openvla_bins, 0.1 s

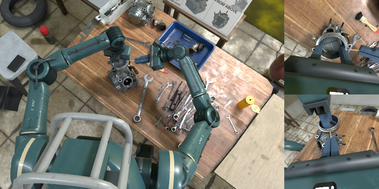R -21 -158 1033, -89 11 45, 3 -95 31, 1. L -109 -157 1038, -3 31 95, 98 18 -3, 46. Base. Camera 1098, 2 -31 -95

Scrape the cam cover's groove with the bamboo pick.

128 128 128 128 128 128 0 128 128 127 127 142 169 115 128 128 128
